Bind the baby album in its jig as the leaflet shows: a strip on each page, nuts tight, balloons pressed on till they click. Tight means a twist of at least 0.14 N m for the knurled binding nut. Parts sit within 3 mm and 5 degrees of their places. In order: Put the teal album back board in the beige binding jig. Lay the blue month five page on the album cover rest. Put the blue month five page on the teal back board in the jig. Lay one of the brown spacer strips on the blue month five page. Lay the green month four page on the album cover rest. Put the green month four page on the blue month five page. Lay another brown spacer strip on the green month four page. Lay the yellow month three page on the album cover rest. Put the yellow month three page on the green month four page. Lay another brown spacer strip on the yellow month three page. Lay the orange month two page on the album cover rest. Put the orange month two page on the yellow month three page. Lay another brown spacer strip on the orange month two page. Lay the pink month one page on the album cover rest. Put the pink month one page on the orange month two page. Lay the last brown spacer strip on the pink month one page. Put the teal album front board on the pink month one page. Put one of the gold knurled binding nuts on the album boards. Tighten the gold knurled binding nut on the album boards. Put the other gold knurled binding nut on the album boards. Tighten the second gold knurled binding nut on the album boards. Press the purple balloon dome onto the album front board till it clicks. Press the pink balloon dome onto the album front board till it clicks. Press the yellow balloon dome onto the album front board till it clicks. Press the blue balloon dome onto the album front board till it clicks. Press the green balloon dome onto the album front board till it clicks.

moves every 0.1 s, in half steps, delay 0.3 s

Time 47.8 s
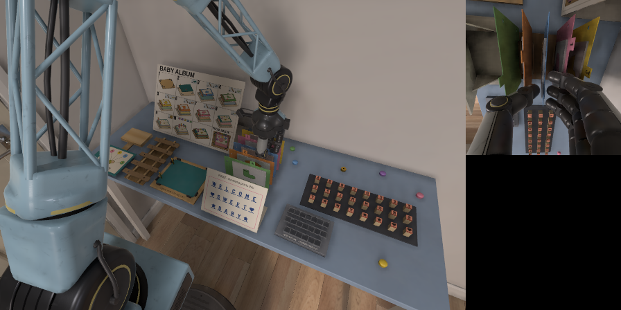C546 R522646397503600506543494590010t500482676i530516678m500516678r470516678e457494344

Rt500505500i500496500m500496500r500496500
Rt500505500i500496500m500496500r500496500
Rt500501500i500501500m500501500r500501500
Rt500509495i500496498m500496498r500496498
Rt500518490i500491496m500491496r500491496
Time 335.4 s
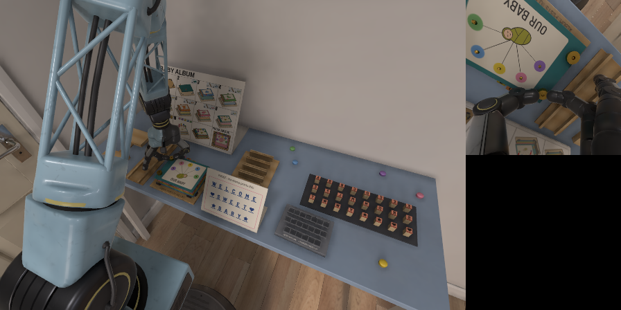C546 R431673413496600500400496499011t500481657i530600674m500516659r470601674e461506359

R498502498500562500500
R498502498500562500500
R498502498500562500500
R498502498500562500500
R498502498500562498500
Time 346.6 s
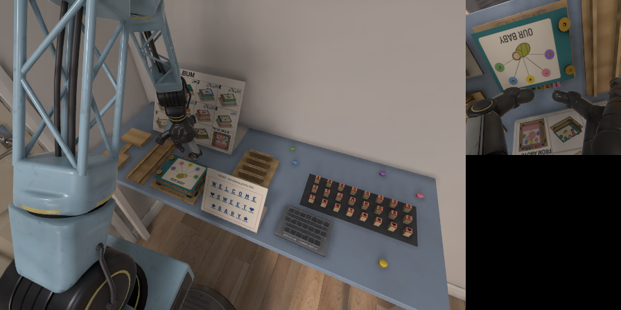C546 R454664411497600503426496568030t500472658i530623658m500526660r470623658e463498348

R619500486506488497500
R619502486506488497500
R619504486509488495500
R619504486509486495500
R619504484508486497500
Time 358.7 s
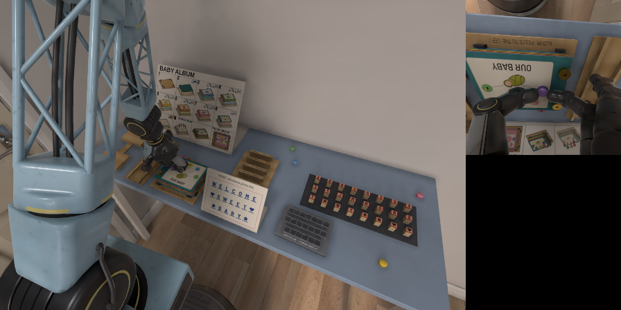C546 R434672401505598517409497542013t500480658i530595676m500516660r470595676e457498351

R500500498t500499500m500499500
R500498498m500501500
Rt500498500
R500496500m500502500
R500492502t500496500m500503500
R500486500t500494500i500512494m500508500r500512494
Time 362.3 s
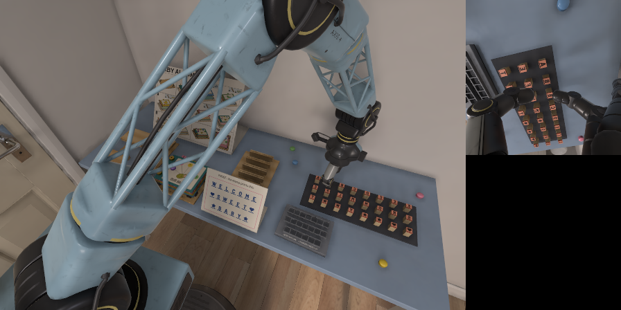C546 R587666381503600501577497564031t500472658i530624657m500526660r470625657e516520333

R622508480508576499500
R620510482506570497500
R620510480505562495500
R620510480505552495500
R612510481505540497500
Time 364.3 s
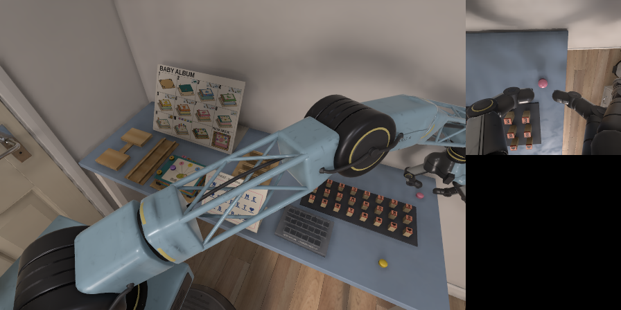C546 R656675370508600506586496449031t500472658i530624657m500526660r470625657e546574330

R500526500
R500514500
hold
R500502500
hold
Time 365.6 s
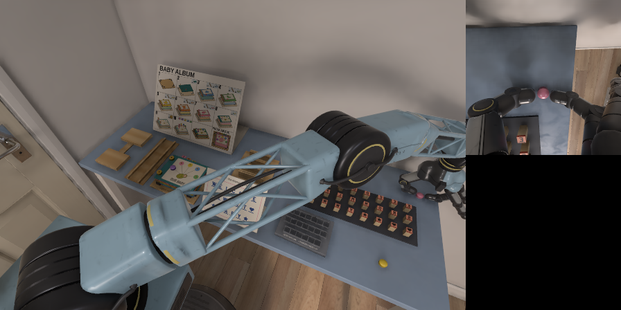C546 R657682371507600506586497449020t500475656i530620661m500519657r470619662e548580330

Rt500504501m500496501
Rt500505500m500495500
Rt500500499m500499499
Rt500502498i500499501m500496497r500498502
Ri500496503m500494497r500494505
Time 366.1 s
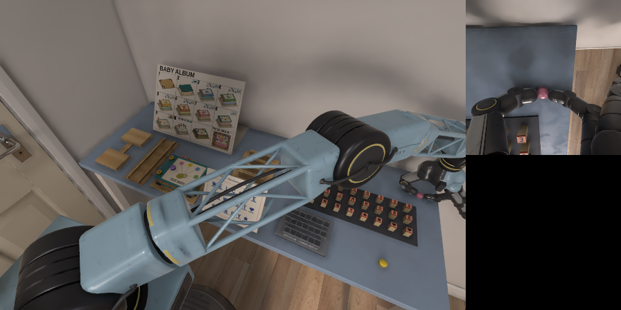C546 R657682371507600506586497449016t500479659i530624657m500518661r470624657e548580330

Rt500503499i500494505r500493506
Ri500494505r500494505
Rt500503499i500492506r500493505
Rm500496498
R496496499500498500500i500496503
R483476504500490500500i500498501
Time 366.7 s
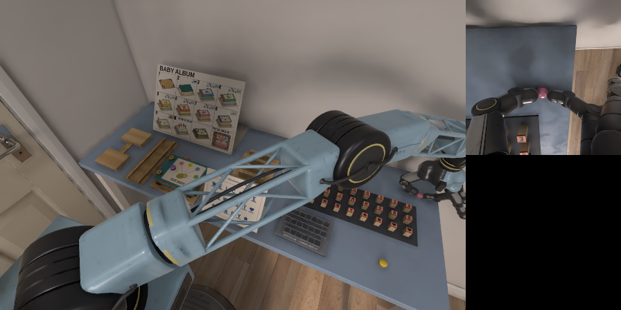C546 R657682371507600506586497449014t500479658i530618663m500516660r470617663e548580330

R468452510500480500500t500504498i500501499m500495498r500501499
R447434517500474500500m500494498e460400529
R429432518500472500500t500505498m500493497e446388537
R416436523498472500500
R406442519498474502500t500506498i500499501m500491496r500499501
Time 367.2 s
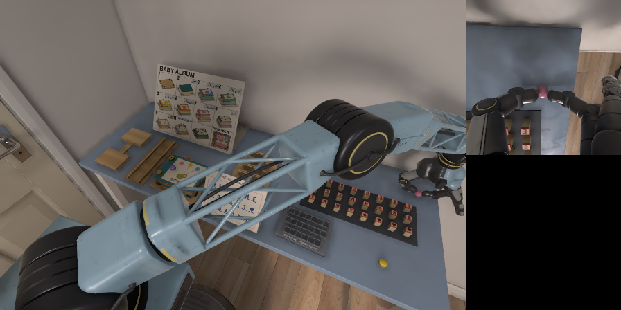C546 R652675372507600507591497458014t500479658i530613666m500517660r470613666e543565332

R396450522500476502500
R388458525500476502500t500507497i500498502m500489495r500498502
R383462526500476502500
R381468526497476504500t500508496i500498501m500487494r500497502
R380472524497476504500t500509495i500499500m500486493r500498501
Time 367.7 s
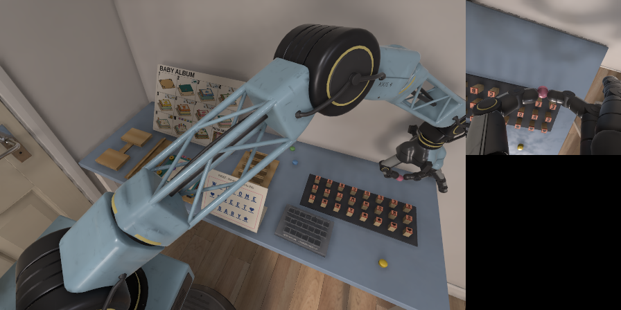C546 R628661378506599508598496481014t500479658i530613666m500517661r470613666e526535337

R377476526500476502500
R377478526500474502500t500510495i500497502m500485492r500498501
R380480522498474502500
R380482524497474504500t500511494i500496503m500483490r500497502
R378484524499474504500
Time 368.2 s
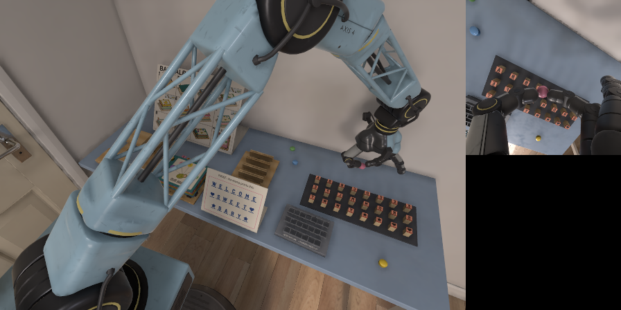C546 R595653384504599509600496504014t500479658i530611667m500516661r470610668e508514336

R378488524500472502500i500497502m500482489r500497502
R376488523500470502500
R378490522498468502500t500512493m500481488r500497502
R378492522500468502500
R376494521500468502500t500513492i500498501m500479487r500497502
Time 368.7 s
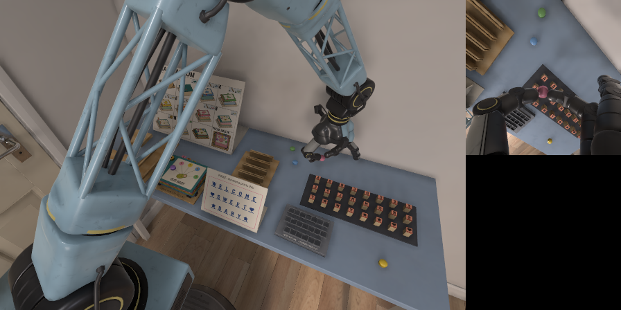C546 R562649390501600509596496529014t500480659i530607671m500517661r470606670e491501333

R378496522500466502500
R378498522498464502500t500514492i500497501m500478486r500498501
R378502524498462502500i500497501m500477486
R378504524500460502500t500515491i500496502m500476485r500498501
R378506522500460502500
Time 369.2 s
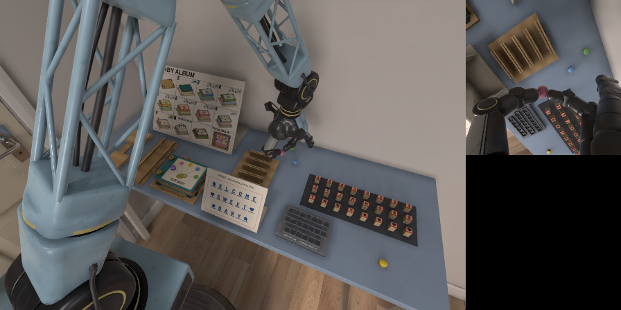C546 R529647396498600509582496557014t500480659i530604672m500517661r470603673e477493331

R378510522500458502500t500516490i500496502m500475484r500497501
R376516521499456504500
R380522520500456502500t500517490i500496502m500474483r500497501
R382528520500454502500r500496502
R380536520500454502500
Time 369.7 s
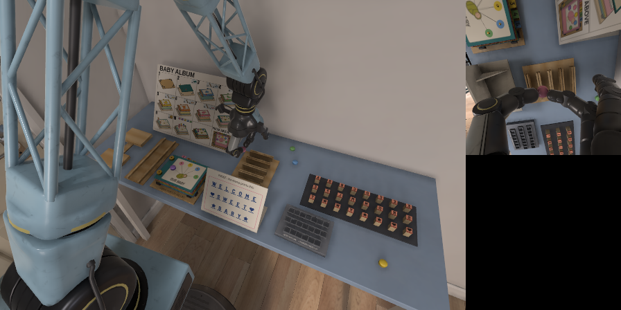C546 R496649402495600507554497584013t500480659i530599674m500517661r470600674e468490332

R384542518500454502500
R391546515500454502500
R395550512500456502500
R414546510500464500500
R441534506502474500500
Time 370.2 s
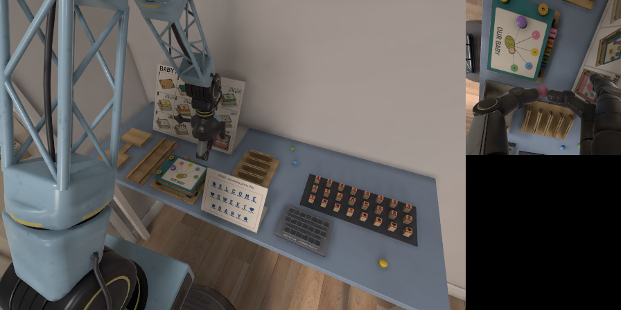C546 R464658407492600503514498599013t500480659i530596676m500517661r470595676e461494343

R465520501502484502500
R482512500
R490506501
hold
hold
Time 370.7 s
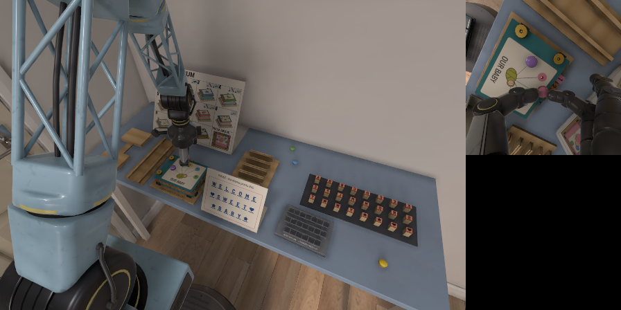C546 R446668409491600501488498599013t500480659i530596676m500517661r470595676e458499351

hold
R500500500
hold
hold
R492502497
R484502496
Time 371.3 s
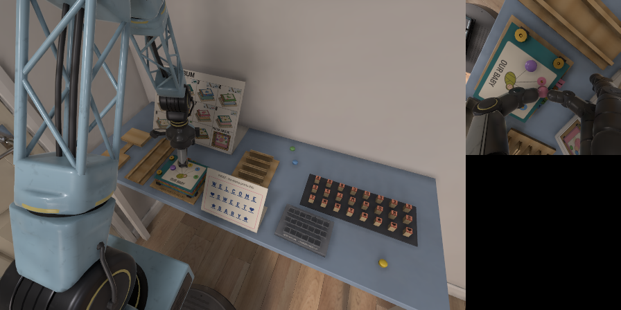C546 R445668409491600501489498599013t500480659i530596676m500517661r470595676e458499351

R482502496
R486504496
R492506497
R496506499
R498506500
R498508500
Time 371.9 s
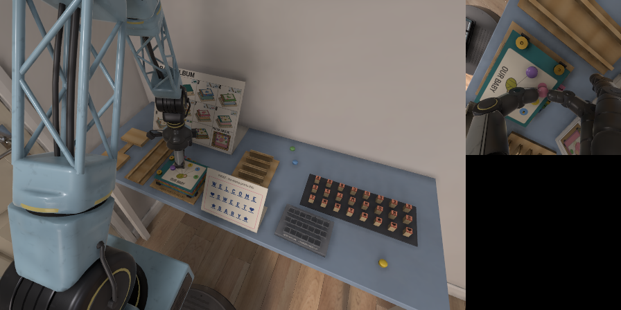C546 R442669408491600501489498599013t500480659i530596676m500517661r470595676e456499352

R500508500
R500508500
R500508500
R500512500
R500518500
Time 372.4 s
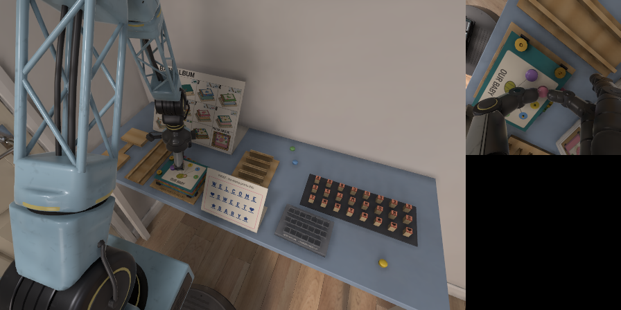C546 R442671408491600501489498599013t500480659i530596676m500517661r470595676e456500353

R500520500
R500518500
hold
hold
R500510500t500509496m500486493
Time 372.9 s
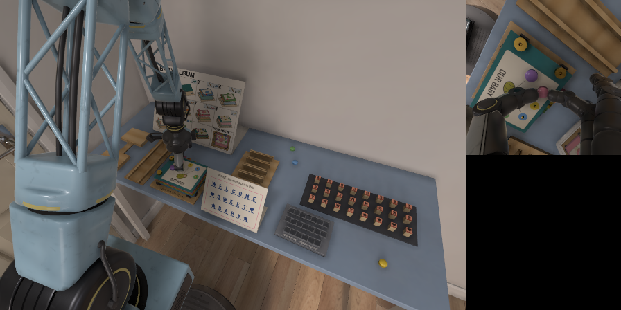C546 R442672408491600502489497599014t500479658i530596676m500517660r470595676e456500354

R500502500t500500501m500499500
R500500498t500499500m500500501
R500498498m500501500
Rt500498500m500501500
R500496500t500498500m500502500
R500492500t500495500i500502499m500505500r500502499
R500486500t500493500i500515492m500508500r500515492
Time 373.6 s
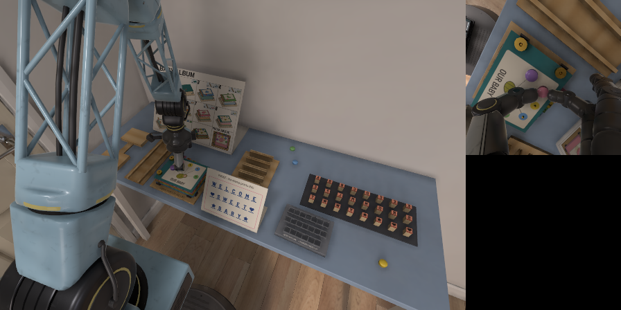C546 R442671407491600501489498599016t500478658i530596676m500517660r470595676e456500353

R500480500t500495500i500519489r500519489
R504476501500498500500i500518488r500522486
R529484496500486498500i500515489r500515489
R560494492500472498500i500511491r500510492
R591500484500460498500r500505495
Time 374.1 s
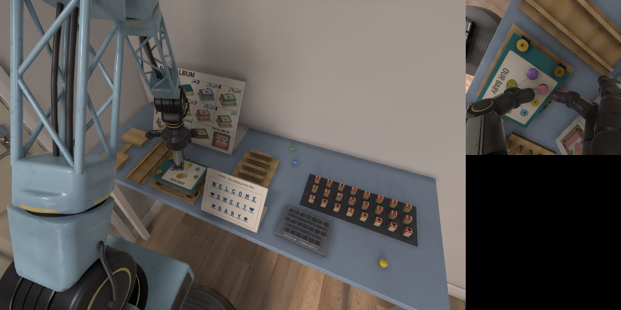C546 R442667408491600501488497599029t500472658i530613666m500525660r470613666e456498350

R612500477501454496500i500504497r500503497
R619498468503458496500r500502498
R618498464502464498500
R617500458500470498500
R615500453501474496500
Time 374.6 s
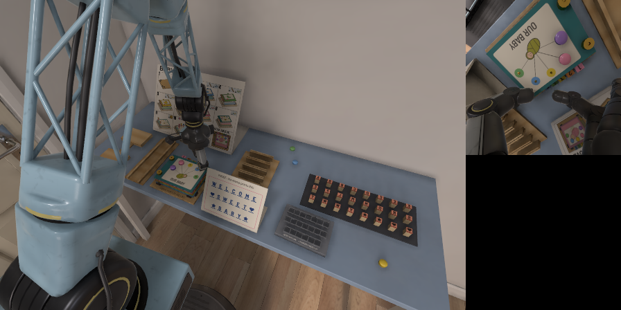C546 R466666403493600500455497589031t500472658i530625657m500526660r470624658e471498344

R614500449501478496500
R613500445500480498500
R611502443500484500500
R609502440502486498500
R606502436502488498500
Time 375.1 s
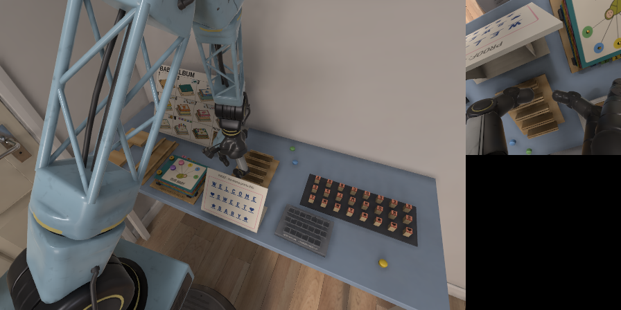C546 R497666390495600500434497575031t500472658i530625657m500526660r470624657e489498331

R604502434500490498500
R604504432500492498500
R603504429500494498500
R603504427500494500500
R601504427498494500500
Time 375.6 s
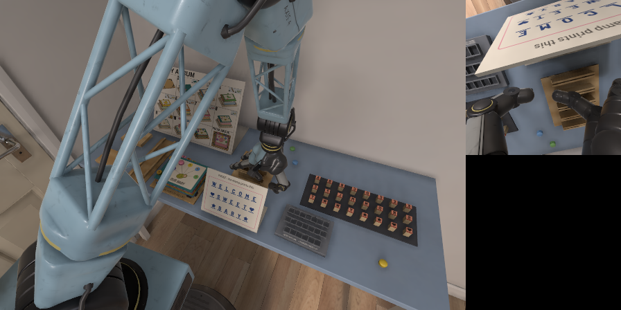C546 R526667373496600501426496567031t500472658i530625657m500526660r470624657e503500316

R599506425500496498500
R597506423500496498500
R597504423500494498500
R597506423500494500500
R595506422500494500500
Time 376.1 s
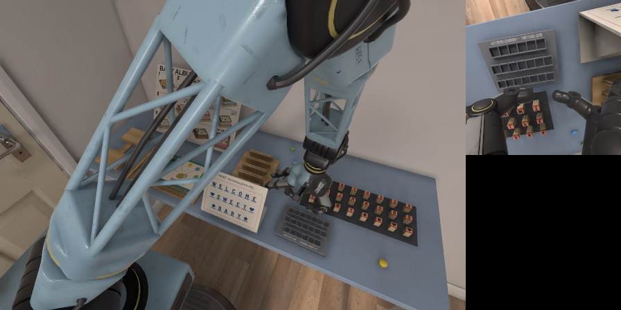C546 R553668353496600501423496563031t500472658i530625657m500526660r470624657e515504300

R596508420500492498500e539528437
R596508420500488498500
R594508420500486498500
R591506424500484498500
R584504429502480498500
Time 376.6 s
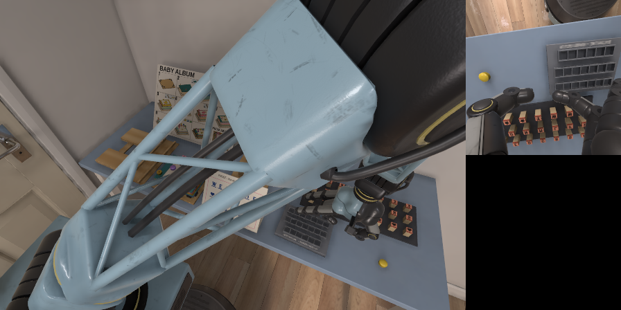C546 R579670331496600501418496557031t500472658i530625657m500526660r470624657e526512282

R564504444502482498500
R542502461500488498500
R521500481
R511500491
R507502495500500498500
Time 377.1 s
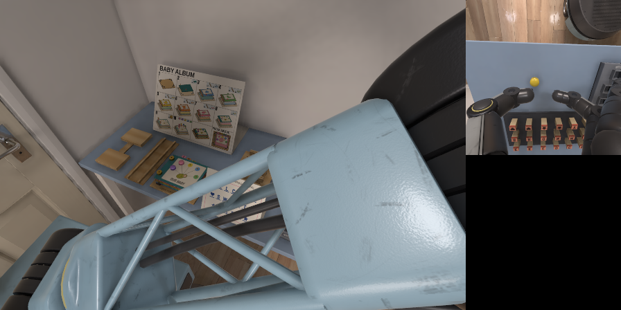C546 R599671315496600502410496543031t500472658i530625657m500526660r470624657e533520269

hold
hold
hold
hold
R500520500
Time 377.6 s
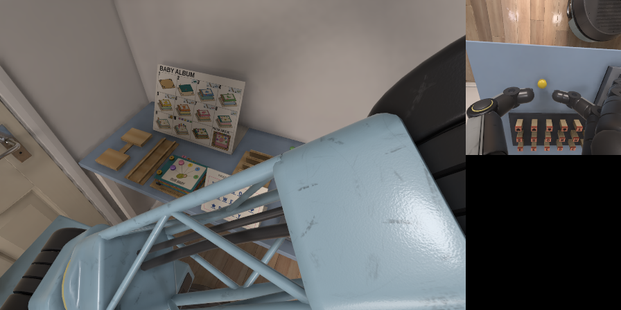C546 R601671313497600502410497543031t500472658i530625657m500526660r470624657e533521268

R502540500
R502546502
R500538502
R498530500
R500524500
hold
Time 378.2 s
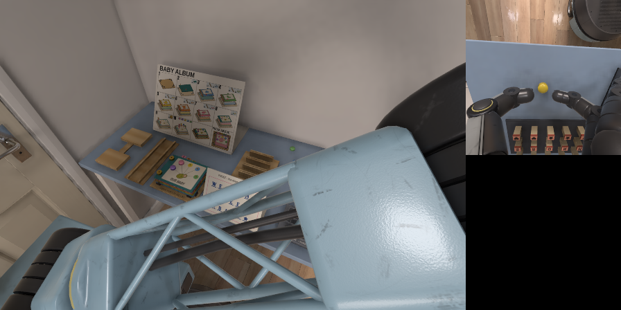C546 R601679314497600502410496543031t500472658i530625657m500526660r470624657e537526269

R500504500
hold
hold
R500496500t500501500m500498500
R500492500m500498499
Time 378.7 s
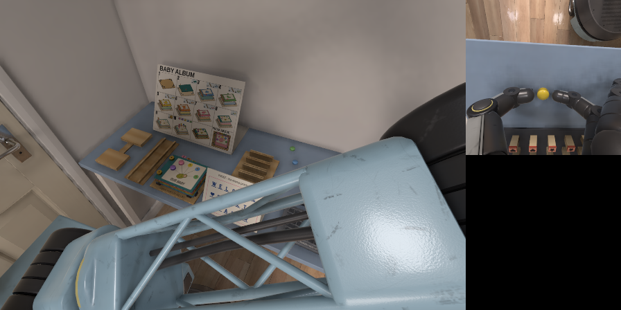C546 R601683314497600502410497543030t500472658i530625657m500526660r470624657e538528270

Rt500503499i500498502m500495498r500497503
Rt500505498i500493506m500492497r500493506
Rt500502500i500500499m500498500r500501499
Rt500503501i500502498m500497502
Rt500503501m500497502
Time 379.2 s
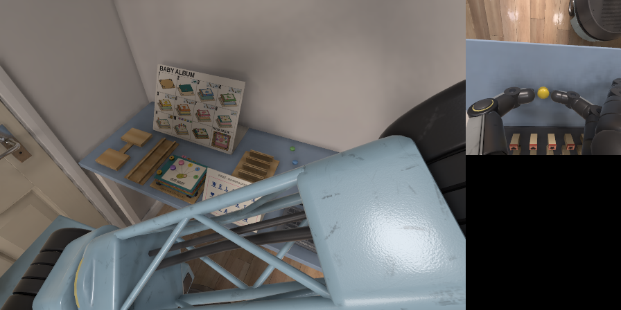C546 R601682314497600502410497543023t500474657i530622659m500521659r470622659e538527270

Rt500504501
Rt500504500m500495500
Rt500504500m500495500
Rt500500499m500499499
Rt500502498i500497502m500496497r500497503
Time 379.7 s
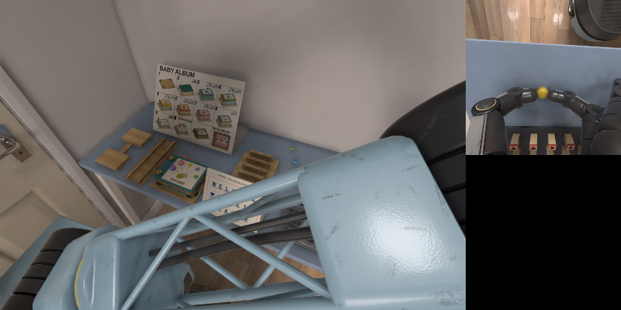C546 R601682314497600502410497543014t500479658i530625657m500516661r470625657e538527270

Ri500493506m500495497r500494505
Rt500503499i500493506m500495498r500493506
Ri500492506r500492506
Rt500504499i500492506m500494498r500492506
Rt500504498i500492506m500493497r500492506
Rt500505498i500492505m500492496r500492505
R498496502500502500500i500492505m500491496r500492505
